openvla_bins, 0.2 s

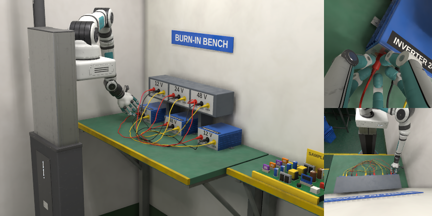R -162 22 2657, 53 63 57, 37 43 -82, 25, tips 0 -21 146, 18 -6 146, 12 17 146, -12 17 147, -20 -6 146. Base. Camera 752, 1 -97 -25

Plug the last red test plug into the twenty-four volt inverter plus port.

120 123 120 128 128 128 55 128 124 128 133 126 128 131 131 128 126 132 128 125 127 128 128 128 128
